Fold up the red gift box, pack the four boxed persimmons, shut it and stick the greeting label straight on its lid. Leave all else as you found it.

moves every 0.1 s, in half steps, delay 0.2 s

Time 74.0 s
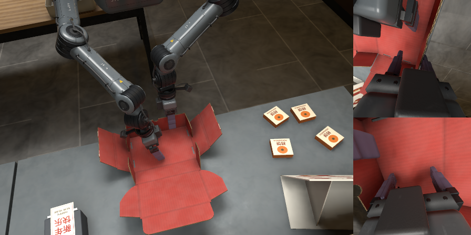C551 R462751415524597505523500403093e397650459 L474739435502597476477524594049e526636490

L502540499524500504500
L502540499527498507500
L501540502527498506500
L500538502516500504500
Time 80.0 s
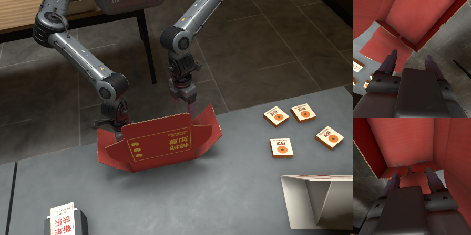C551 R434735407500600499523499403073e386634456 L490714435498600499432500574076e530621493

L564496499502466500500
L566500499502464499500
L566502501500464498500
L566504501500466498500e521492515
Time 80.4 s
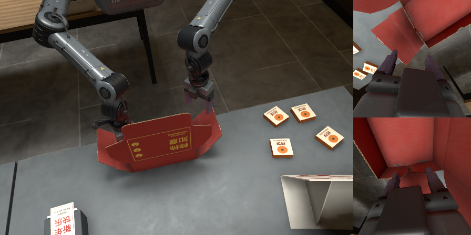C551 R434735407500600499523499403073e386634456 L505712433499600499415500553076e537621497

L566506501500466498500e516490512
L564506501500466500500e516498510
L566508501500466500500
L563512503500464498500
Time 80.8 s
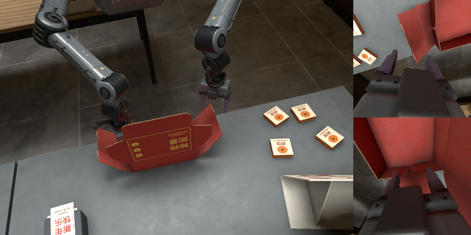C551 R434735407500600499523499403073e386634456 L519713433500600499404500528076e542621500

L559522502502464499500
L541538502502466499500
L520554503500466498500
L503562503500466500500
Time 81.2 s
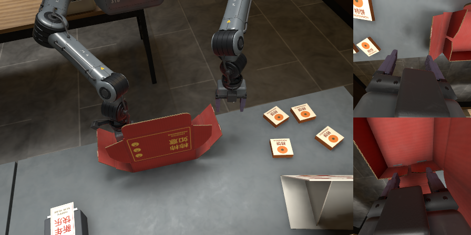C551 R434735407500600499523499403073e386634456 L533717432501600500400501501076e546624502

L496558501500470500500
L496536501500482498500
L499514504
hold
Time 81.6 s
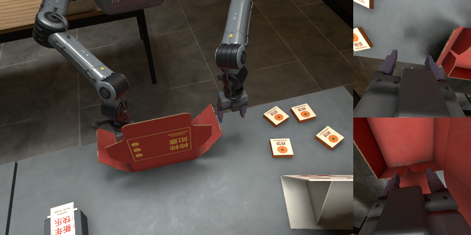C551 R434735407500600499523499403073e386634456 L533729432501600501403501478076e545632500

hold
L499500504
hold
L499500506
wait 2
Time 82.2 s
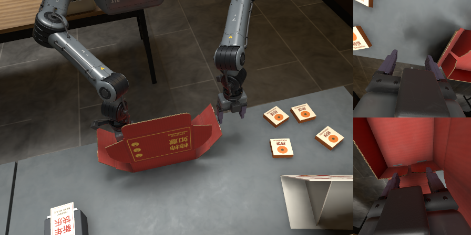C551 R434735407500600499523499403073e386634456 L533729432502600501403502477076e544633500

hold
L459484490500502500500
L419470479500504500500e459480474
L411468477e453478472
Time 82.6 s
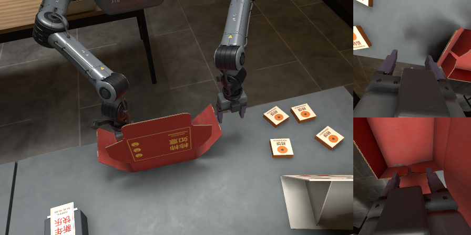C551 R434735407500600499523499403073e386634456 L533729432502600501403502477076e545633500

L423472486
L425480486
L423492488500500502500
L425512488497500514500
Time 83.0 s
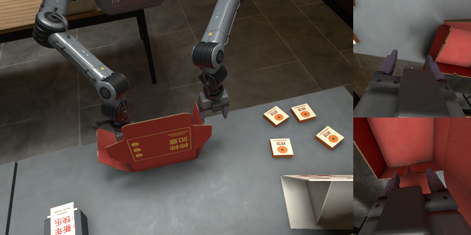C551 R434735407500600499523499403073e386634456 L514721427502600500402502479076e535630494

L431530490494500525500
L440544492495500532500
L450550494493500529486
L460548497486502517500e527534515
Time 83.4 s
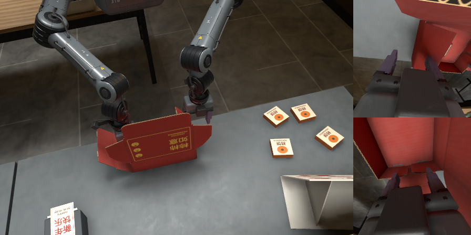C551 R434735407500600499523499403073e386634456 L499725423489599497403489479076e530633492

L468540496476502505476e534522521
L482536498471500499500e540522522
L492534498468500495472
L500538500469500493500
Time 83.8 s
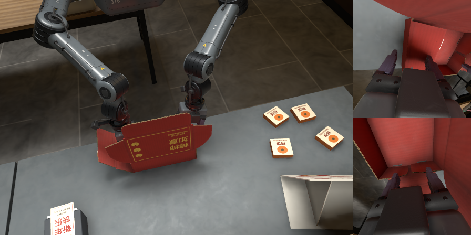C551 R434735407500600499523499403073e386635456 L491734421479596484405476482076e536641494

L504536499469500493468
L508538500472498487500
L510538500476494480470
L513536499479490475500
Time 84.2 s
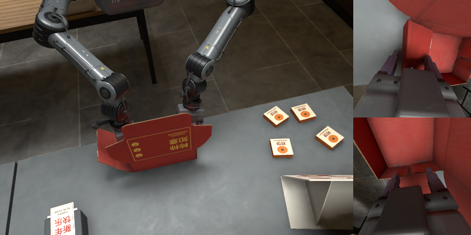C551 R434735407500600499523499403073e386634456 L490741420484591461403478487063e544646500

L511532498484488472460e469514482
L508520502491488475500e466506480
L505510503496490483500e469504482
L509510504499494487500e480504489
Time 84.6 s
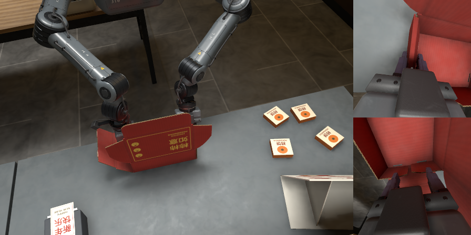C551 R434735407500600499523499403073e386634456 L492747419503586448402493482027e541650499

L509510506e487502493
L511510507
L513508507502496490500
L515506508503494486500
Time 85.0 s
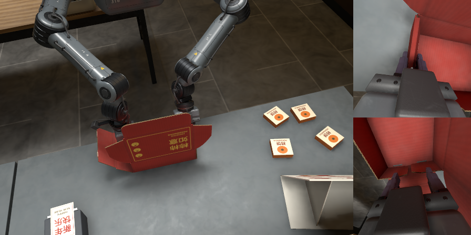C551 R434735407500600499523499403073e386634456 L493747419507584447402496480025e539650497

L515504508504494484500
L513504507506492485500
L511504507505494487500
L505506505503500495500
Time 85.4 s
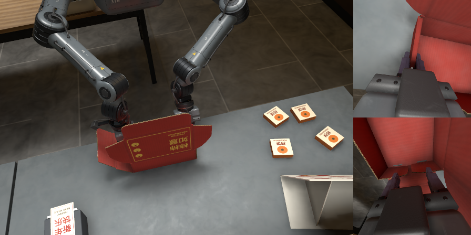C551 R434735407500600499523499403072e386634456 L494746419512584448403500478016e538650497

L503508505501504502500
L501506504501502502500
hold
hold
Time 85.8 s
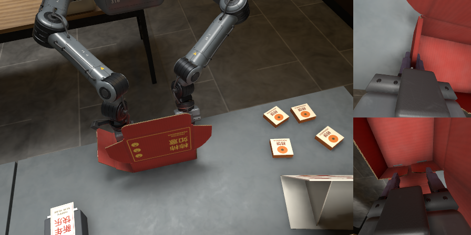C551 R434735407500600499523499403072e386634456 L494746419511584448402499479013e539650497

L501514504
L501524504
L501532504
L501540504502500500513
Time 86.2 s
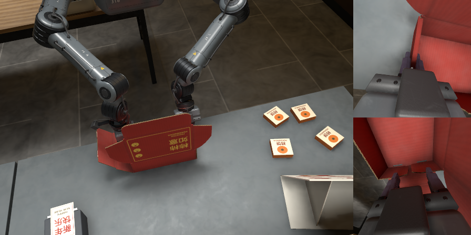C551 R434735407500600499523499403072e386634456 L494746419511584448402500479013e538650497

L501540504
hold
L501530506
L502524507
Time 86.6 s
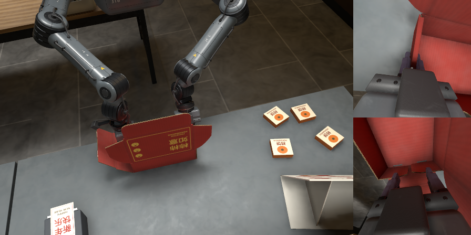C551 R434735407500600499523499403072e386634456 L494748419511584448402500479014e538651497

L503514505
L503510505
L503508505
Le498500500
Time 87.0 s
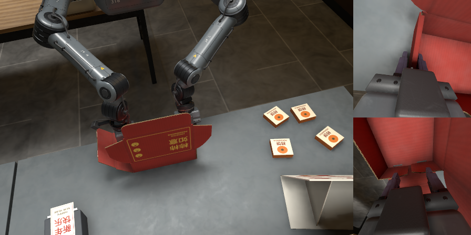C551 R434735407500600499523499403072e386634456 L494749419511586450402499479026e538652497

hold
L501510504
R496514509502500500504
R495490513
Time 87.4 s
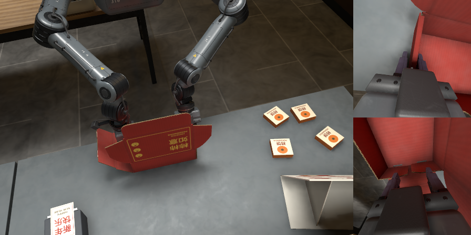C551 R434735407500600499523499403072e386634456 L494748419511585449402499479026e538651497

R492462517
R482446508500510500500
R470448503500522500500
R466458504500530500500
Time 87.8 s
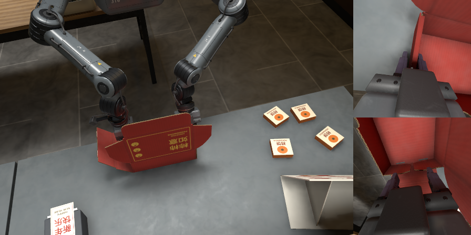C551 R433729409500600499522499403076e383632456 L494749419511585449402500478026e537651497

R470462503500534500500
R470466503502534500500
R468470503502534500500
R465474500500534500500e468484505
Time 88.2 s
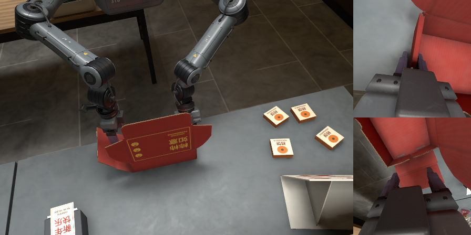C551 R426719409500600499499499400076e374626456 L494748419511585449402499478026e538651497

R460482495500534500500e472480506
R457490492500536500500e476484505
R457496492500536500500e479492503
R455504489500534500500
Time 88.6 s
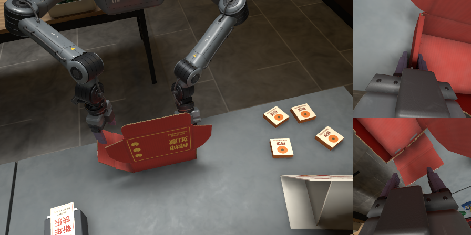C551 R418714408500600499473499404076e368623457 L494748419511585449402499478026e538651497

R456504487500534500500
R456504487500536500500
R456506487500534500500
R456508487501534502500
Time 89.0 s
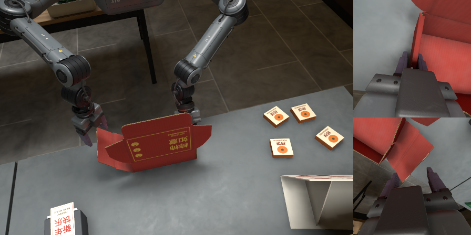C551 R409714405500600499448499415076e362622458 L494748419511585449402499478026e538651497

R456506487502536500500
R458506488500534500500
R457512490500534502500
R467524492500534500500
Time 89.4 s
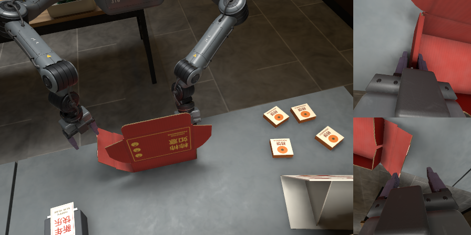C551 R399715402500600500426499432076e357625458 L494748419511585449402499478026e538651497

R477536494500534500500
R486542497500536500500
R498544500498536500500
R503546503498534501500e509524498
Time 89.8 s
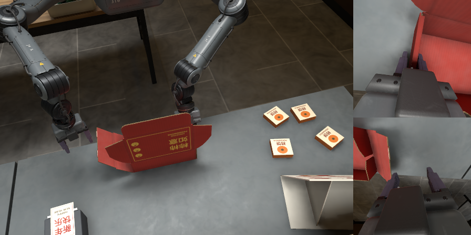C551 R393721400499600500411499454076e354629458 L494749419511585449402499478026e538651497

R505544503500532500500e511520496
R503528503500520500500e507514498
Re500508500
hold
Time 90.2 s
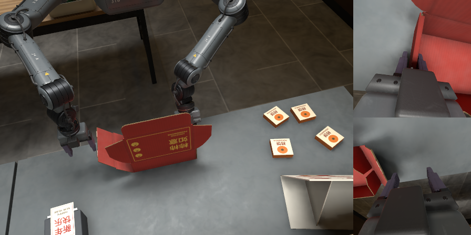C551 R393730400499600500403499478076e356634458 L494749419511585449402499478026e537651497

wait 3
R499502504
hold
R499502504
hold
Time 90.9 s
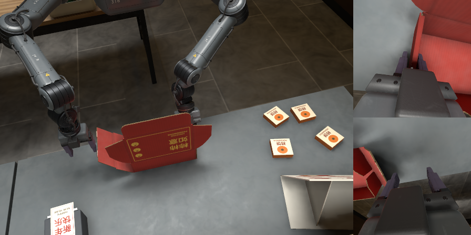C551 R393730400499600499402498478076e356635458 L494749420511585449402499478026e538651497

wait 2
R521492507
R543482510
R553478511
R554480513e532478493
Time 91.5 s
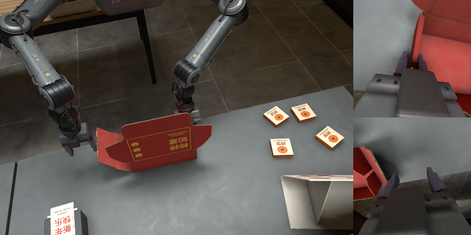C551 R395730401499600499402498478076e356635458 L494749419511585449402499478026e538651497

R562476515e545470494
R572474517e547476495
R577480521
R577490521502500499500
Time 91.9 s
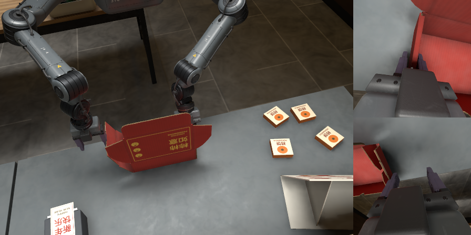C551 R407724403499600499402499478075e363630456 L494749419511585449402499479026e537651497

R573510520505500489500
R570528519506500477500
R558544516505500468500
R550550514505498468487
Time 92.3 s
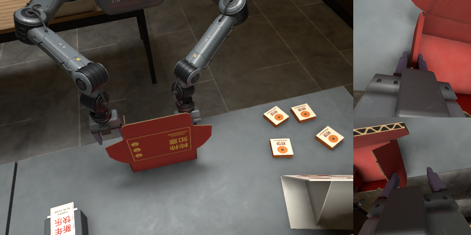C551 R424722407503600501402503478076e372631456 L494749420511585449402499479026e537651497

R540548512493498478500
R533540508481498485477
R519536505474500490500
R504536499469500493485
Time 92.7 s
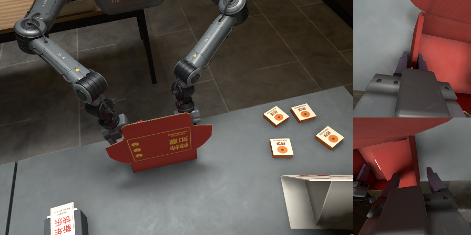C551 R435732409522597501405522478075e368640456 L494749419511585449402499479026e538651497

R497534495469500493500
R495536495468500495496
R493538494469502501500
R491538496469506509496
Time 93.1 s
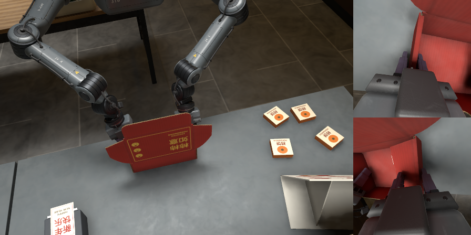C551 R439739409530593481407524473048e358646458 L494749420511585449402499479026e538651497

R491538496472510516500
R493532494473512518460
R493520496479512518500e539504493
R492512500488508516500e534500494
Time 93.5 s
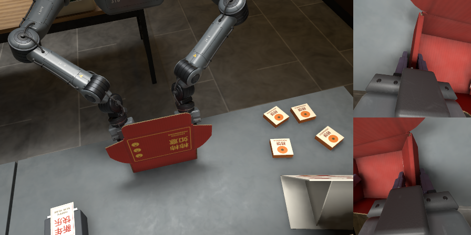C551 R438746407524588459405513472041e357651459 L494749420511585449402499479026e538651497

R490512500495506511500
R486512499
R484510498
R484508498
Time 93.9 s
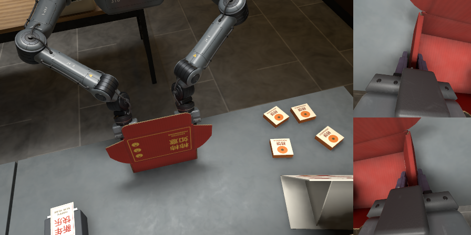C551 R437747407515585449403504477029e362651458 L494749420511585449402499479026e537651497

R501502504500500500500 L498500500498500500500
hold
hold
hold
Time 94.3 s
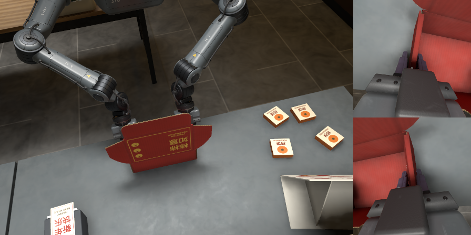C551 R437747407518584450403507477023e359651458 L494748420511586450402500478026e537651497

L500502500500500500500
R496504499500500508500 L500502500
R493506496498502516510
R491508496497502520490
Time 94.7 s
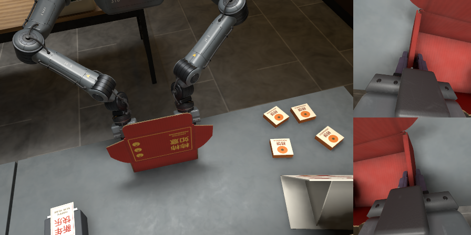C551 R437747407518584450403507477020e359652458 L494748420511586449402500479026e537651497

R493512496498502516490
R494514499500502510490
R494512501
R492506500499500504490
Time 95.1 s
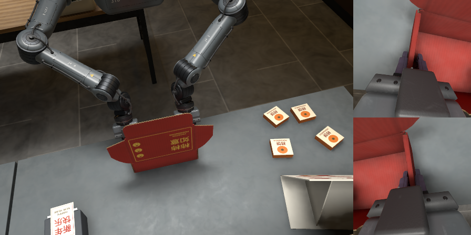C551 R436747406512585448402501478020e363652458 L494748420511586450402500479026e537651497

R490504500499500506491
R488502499498502508492
R488500499497504512492 L500502498
R488498497496506516500
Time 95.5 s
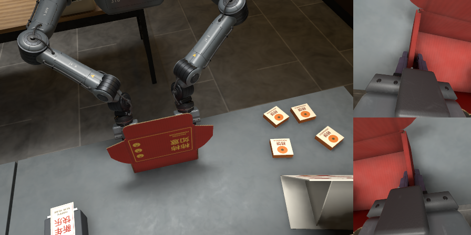C551 R436748406511585449402500478016e363652458 L494748420511586450402500479026e537651497

R489498495496508518500
hold
R496504499500498502500
R498504500501494494500
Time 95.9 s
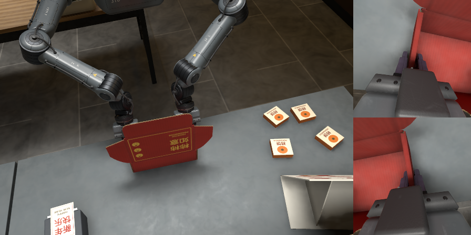C551 R435747406506585448402495481015e366652457 L494748420511586449402500479026e537651497

R498504500501496496493e492494500
R498502500500498502493
R500500500500498502493
R500500500
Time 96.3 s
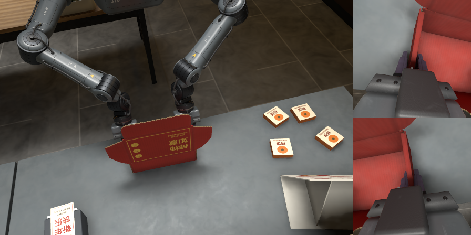C551 R434748406510585449402499479013e363651458 L494748420511586449402500479026e537651497

hold
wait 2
R500500498
hold
hold
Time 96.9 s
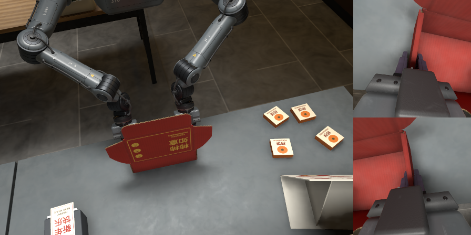C551 R435748406510585449402498478013e363651457 L494748420511586449402500479026e537651497

R498508500
R498516500
R498524500
R498532501500500502513
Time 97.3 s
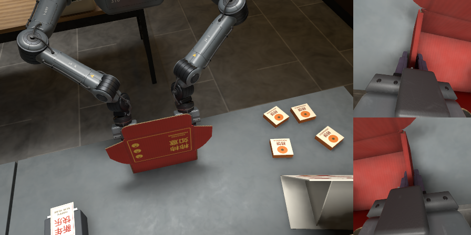C551 R435748406510585449402499478013e363651458 L494748420511586449402500479026e537651497

R498534501
hold
R498528501
R498524501
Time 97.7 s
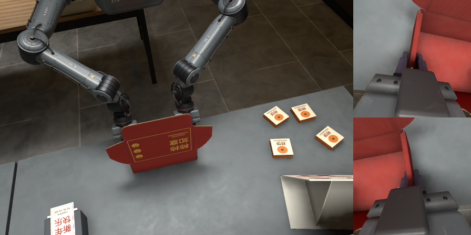C551 R435748406510585449402499478013e363652458 L494748420511586449402499479026e537651497

R498514500
R498510500
R499508498
R499508498496500501500
hold
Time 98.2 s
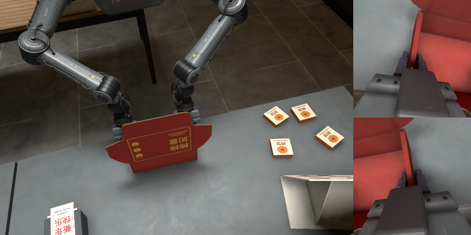C551 R435749406510586450402498478026e364652458 L494748420511586450402500478026e537651497

hold
R503494497496500499518 L503492495498500500518
R505476495 L506478493496498499500
R502446511e488468497 L502450509
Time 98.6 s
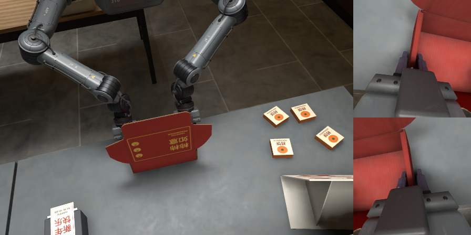C551 R435749406509586449402498478026e364652458 L494748420511586449402500479026e537651497

R493424527e478456499 L498424526
R493422531500496502500e474452498 L497408528
R492430525501490506500 L507406524
R494446517502482511500 L541426524e544454529
